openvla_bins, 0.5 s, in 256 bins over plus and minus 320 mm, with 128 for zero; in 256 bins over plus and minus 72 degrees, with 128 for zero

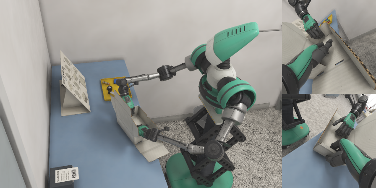R -77 129 1884, -8 74 67, 48 62 -62, 4, tips 16 41 121, 21 60 125, 4 61 123, -12 63 121, -27 65 109. L 12 270 1768, -13 64 76, 47 71 -52, 0, tips 64 -95 80, 23 -80 105, 5 -82 110, -13 -78 106, -32 -69 91. Base. Camera 2150, 3 -79 -62

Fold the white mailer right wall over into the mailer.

126 132 126 129 125 126 0 127 121 132 128 132 130 128 129 128 128 128 129 128 126 128 128 128 128 128 128 128 1 128 128 128 128 128 128 128 127 128 128 128 128 128 128 128 128 128 128
